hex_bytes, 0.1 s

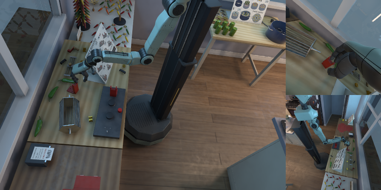R -271 1188 919, 2 100 -1, -100 2 -3, 34, tips 20 30 148, 31 83 150, 8 83 150, -13 48 80. Base. Camera 1352, 12 81 57, 99 -15 0

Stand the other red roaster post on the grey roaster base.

7FB8B284D7F67F5948B4D800800800800800800800800800800800800800800800
